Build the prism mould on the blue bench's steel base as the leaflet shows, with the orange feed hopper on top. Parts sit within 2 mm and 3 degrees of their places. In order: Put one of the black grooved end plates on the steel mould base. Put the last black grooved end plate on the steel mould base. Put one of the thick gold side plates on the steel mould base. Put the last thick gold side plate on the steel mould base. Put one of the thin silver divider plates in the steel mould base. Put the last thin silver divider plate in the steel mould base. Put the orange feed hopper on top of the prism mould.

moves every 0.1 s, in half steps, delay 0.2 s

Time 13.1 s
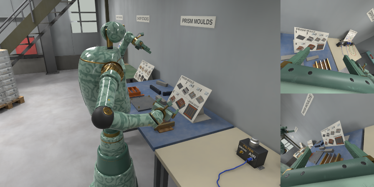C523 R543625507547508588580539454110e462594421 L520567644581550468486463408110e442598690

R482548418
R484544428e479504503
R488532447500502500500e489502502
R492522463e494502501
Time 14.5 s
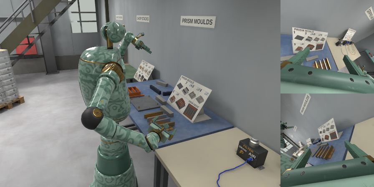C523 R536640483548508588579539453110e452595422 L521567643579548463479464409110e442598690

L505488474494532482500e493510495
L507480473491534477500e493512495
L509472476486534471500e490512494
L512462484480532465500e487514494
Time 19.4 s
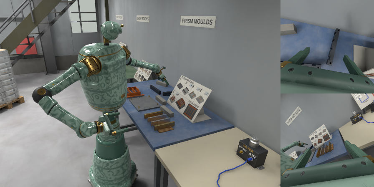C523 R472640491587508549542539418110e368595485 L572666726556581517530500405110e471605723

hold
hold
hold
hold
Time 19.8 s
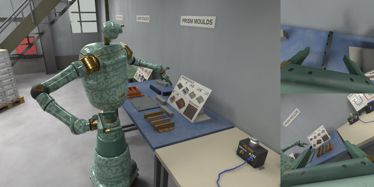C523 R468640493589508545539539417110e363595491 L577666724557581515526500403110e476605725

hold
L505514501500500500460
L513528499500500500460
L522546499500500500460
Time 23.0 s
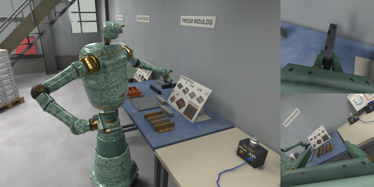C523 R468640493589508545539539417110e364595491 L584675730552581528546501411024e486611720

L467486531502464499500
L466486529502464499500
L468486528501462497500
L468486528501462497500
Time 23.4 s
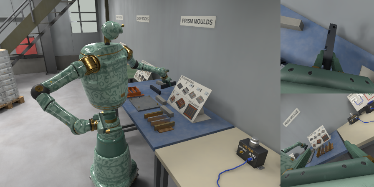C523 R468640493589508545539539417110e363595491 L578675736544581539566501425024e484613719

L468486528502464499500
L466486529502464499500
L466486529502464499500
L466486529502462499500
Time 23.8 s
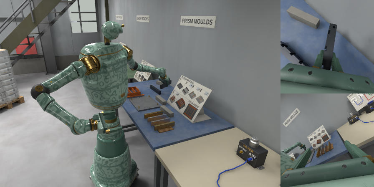C523 R468640493589508545539539417110e363595491 L571675743532581550584501446024e482617717

L465486527502462499500
L467484526502464499500
L467484526502464499500
L464486526502462499500e507516484
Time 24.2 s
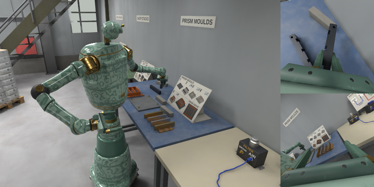C523 R468640493589508545539539417110e363595491 L563675749517581557596501471024e482620715

L464486526502462499500
L466486525502464499500
L465486527502464499500
L466486525502464499500
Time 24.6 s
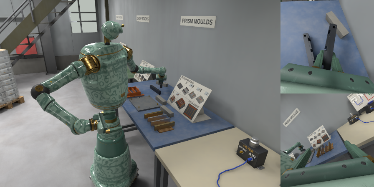C523 R468640493589508545539539417110e364595491 L555675755498581559600500502024e484623711

L466486525502464499500
L470486520500468500500
L475486517500472500500
L483488510503480501500
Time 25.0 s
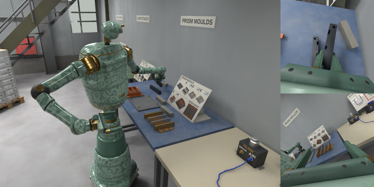C523 R468640493589508545539539417110e364595491 L547675761483581556596500528024e487624710

L488488507503488501500
hold
hold
hold
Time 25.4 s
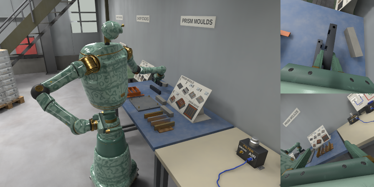C523 R468640493589508545539539417110e364595491 L545675763477581555592501538024e489624709

hold
hold
L500488496
L500486496
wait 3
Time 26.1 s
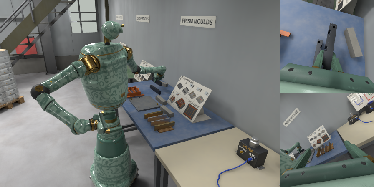C523 R468640493589508545539539417110e364595491 L545674763477581555593500538024e488624709

B501498500
B502491499
B505482499
L498486492502498499500 B508472500
B510463500
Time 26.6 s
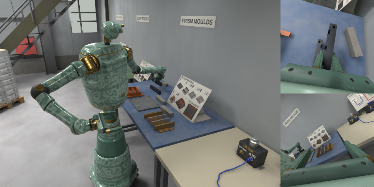C523 R467639491589508545539539416110e363595487 L545675761477581554593501538024e488624705

B512455499
B514449499
B516443499
B517439499
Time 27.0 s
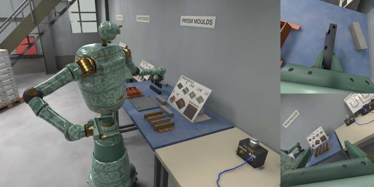C523 R465640476589508545539539416110e360595474 L542675746477580555592500539024e486624692

B517437499
B517438500
B517439500
B516441499
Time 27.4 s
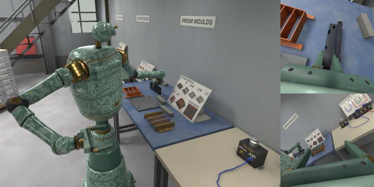C523 R459640447589508545539539416110e354595442 L537674717477580555592500538024e480624660

B515446499
B513452499
B511460499
B509469500
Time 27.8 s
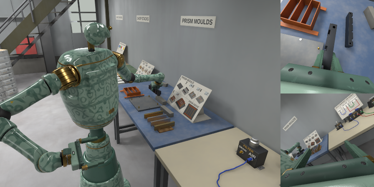C523 R454640425589508545539539416110e350595424 L533674695477580555592500538024e476624641

B506478500
B503488500
hold
hold
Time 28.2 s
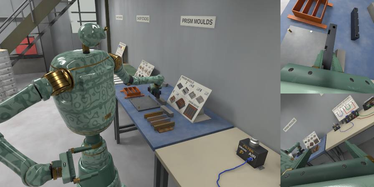C523 R451640411589508545539539416110e347595410 L530674680477580555592500538024e474624627

hold
hold
hold
hold
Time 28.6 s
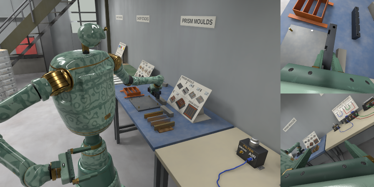C523 R451640410589508545538539416110e347595409 L530675680477581555592500538024e474624626

hold
hold
hold
hold
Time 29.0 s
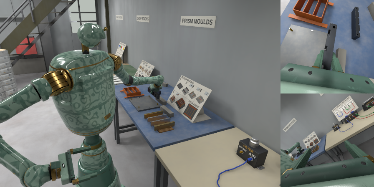C523 R451640410589508545538539416110e347595409 L530674680477580555592500538024e474624626

L498492497
L498496497
L498500497
L501502497
L501502497
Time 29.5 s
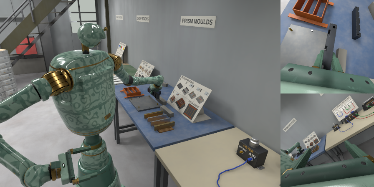C523 R451640410589508545538539416110e347595409 L530676680477580555593500538024e473624626

L499500498
L498500497
L498500497
L498502497
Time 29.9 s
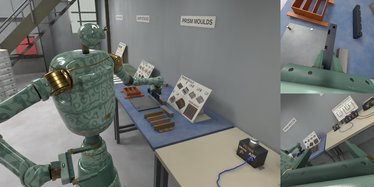C523 R451640410589508545538539416110e347595409 L530678680477580555593500538024e474624626

L501500497
L499500498
L501500497
L498502497503500501500
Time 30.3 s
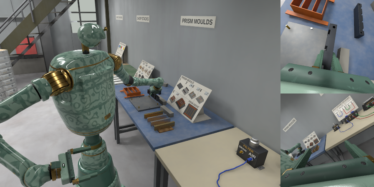C523 R451640410589508545538539416110e347595409 L530680680477580555592500538024e474624626

L498500497
L498500497
L501502497
L499502498
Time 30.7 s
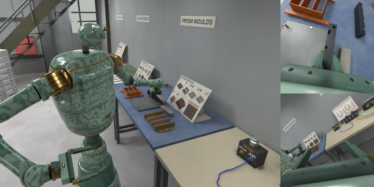C523 R451640410589508545538539416110e347595409 L529683680477580556592500538024e475625625

L499500498
L500500496
L500502496
L500502496
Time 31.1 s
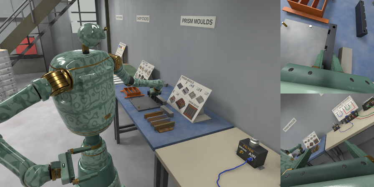C523 R451640410589508545538539416110e347595409 L529685680477580556593500538024e475625625

L501500497
L501500497
L501500497
L500500496
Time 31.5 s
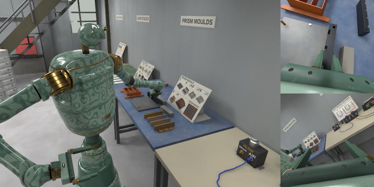C523 R451640410589508545538539416110e347595409 L529688680477580556593500538024e476625625

L500502496
L498502497500498500500
L499502498
L501500497
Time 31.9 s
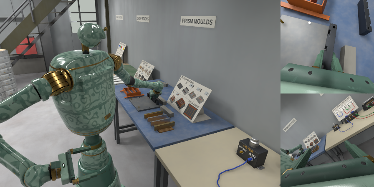C523 R451640410589508545538539416110e347595409 L529690680477580556592500538024e477625624

L500502496
L500504496
hold
hold
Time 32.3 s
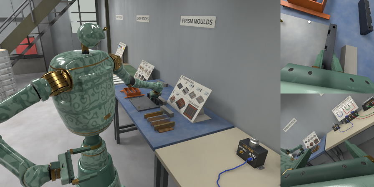C523 R451640410589508545539539416110e347595409 L529691681477580556592500538024e478625624

L499510498500500500520
L499508498
L499506498
L499500498
L499486494
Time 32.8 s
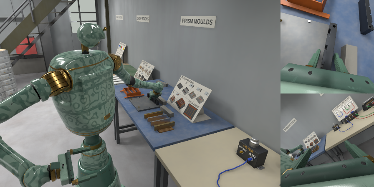C523 R451640410589508545538539416110e347595409 L530692680477580556593500538044e478625624

L501472490
L504452484
L506440478498498501505
L494440478496496500500
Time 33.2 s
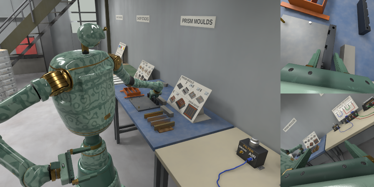C523 R451640410589508545538539416110e347595409 L530687679478580556593500538044e477625624

L479450480495494499500
L469470486495492499500
L470488492495492499500
L482500497496496500500
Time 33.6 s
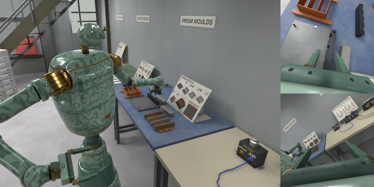C523 R451640410589508545538539416110e347595409 L527675674477582552591500541049e470628624

L493500500498498501503
L498500501
L500500500500500500496
hold
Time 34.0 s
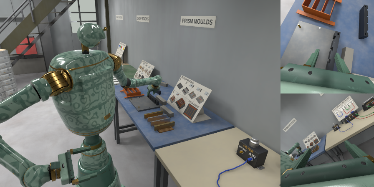C523 R451640410589508545538539416110e347595409 L524676674476583550590500543052e469629623

hold
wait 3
L500502500
hold
hold
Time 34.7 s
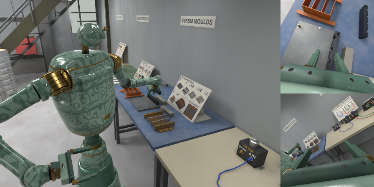C523 R451640410589508545538539416110e347595409 L525676674476583550590500543048e469629623

hold
B500501500
B499505500
B498511500
B497517500
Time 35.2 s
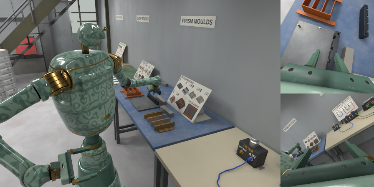C523 R451640410589508545538539416110e347595409 L525676674476583550590500543048e469629624

B496523501
L499502503 B494528501
B493533500
B493537500
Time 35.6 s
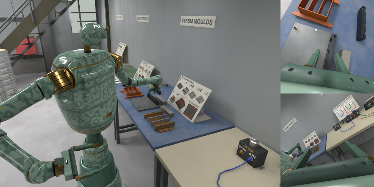C523 R453640418589508545539539416110e350595419 L527676682476583550590500543048e471629633

B493541501
B492543501
B491546501
B491547501
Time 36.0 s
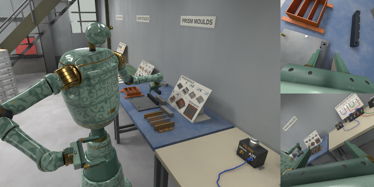C523 R457640431589508545539539416110e353595430 L530676696476583550590500543048e474629645

B491547501
B491546501
B492546501
B492543500
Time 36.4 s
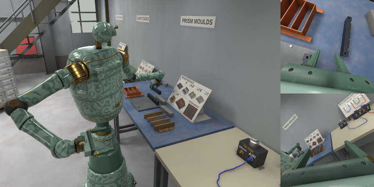C523 R464640453589508545539539417110e360595454 L536676718476583550590500543048e481629669

B492541500
B493537501
B494532501
B495528500
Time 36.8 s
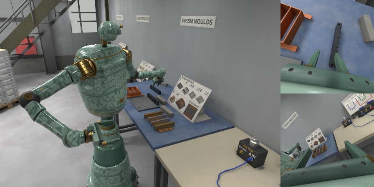C523 R468640469589508545539539417110e364595467 L540676733476583550590500543048e484629683

B496523500
B497517501
B497511501
hold
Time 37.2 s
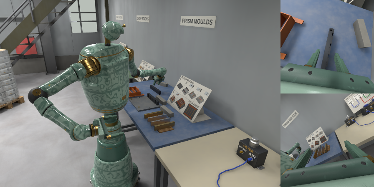C523 R472640481589508545539539417110e367595479 L543676745475583550590500544048e488629695

hold
hold
hold
hold
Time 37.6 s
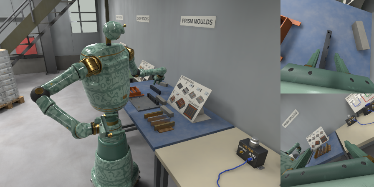C523 R472640484589508545539539417110e368595482 L543676748475583550590500544048e488629698

hold
hold
hold
hold
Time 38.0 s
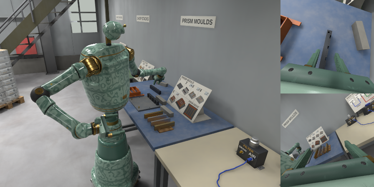C523 R472640484589508545539539417110e368595482 L543676748475583550590500544048e488629698

hold
L498512501
L497528499
L494546501501502497500
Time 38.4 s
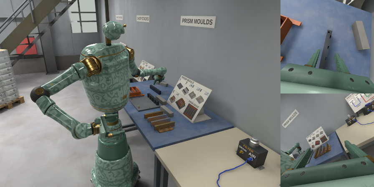C523 R472640484589508545539539417110e368595482 L543676748475583550590500544048e488629697

L491560505
L488562512
L491554517500500500488
L495540515
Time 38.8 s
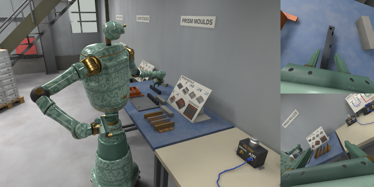C523 R472640484589508545539539417110e368595482 L542688750476583551590499543048e487629698

L495528512
L497514506
hold
hold
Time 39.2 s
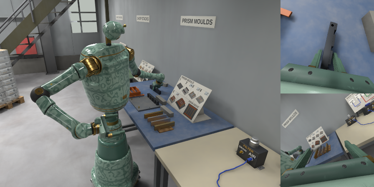C523 R472640484589508545539539417110e368595482 L541695752476583551590500543036e489628698

L499500498499500498464
hold
hold
L500500500500500500500
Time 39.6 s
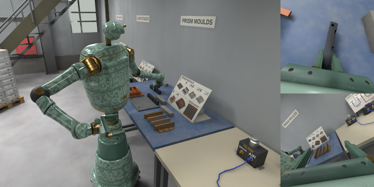C523 R472640484589508545539539417110e368595482 L540695752477583551590499543024e489628698

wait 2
L500488500
L500474500
L501452502
L502432499
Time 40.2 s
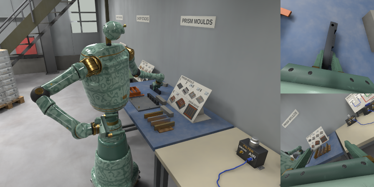C523 R473640484589508545539539417110e368595482 L540695752477583550590500543024e489628698

L499414494503502501500
L498400480503508501500
L489418453503516501500
L477452425503524501500
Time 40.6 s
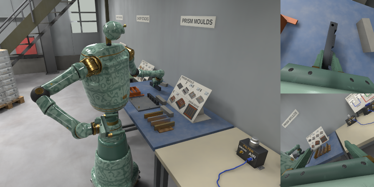C523 R473640484589508545539539417110e368595482 L540682751477584550591500542024e485628699

L472478419503526501500
L477486428503524501500
L483490447501518502500
L492490466500512500500
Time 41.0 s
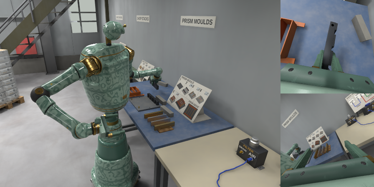C523 R472640484589508545539539417110e368595482 L535674735487583554597499524024e470634694

L496490481500506500500
hold
hold
hold
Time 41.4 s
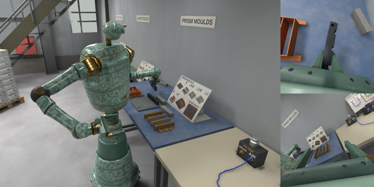C523 R473640484589508545539539417110e368595482 L534675730490583554598500519024e467634693

hold
hold
hold
L498488497
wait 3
B500498501
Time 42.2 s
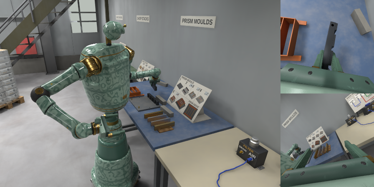C523 R472640484589508545539539417110e368595482 L534674730490583555598500519024e467634693

B501493502
B502486504
B504478507
B505471509
B506464511
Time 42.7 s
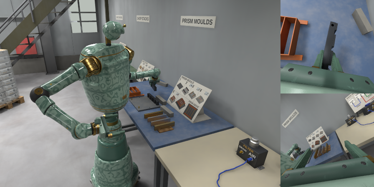C523 R472640482588508546540539417110e368595478 L532675729489583554598500519024e466634690

B507458513
B508453515
B508450516
B509447517
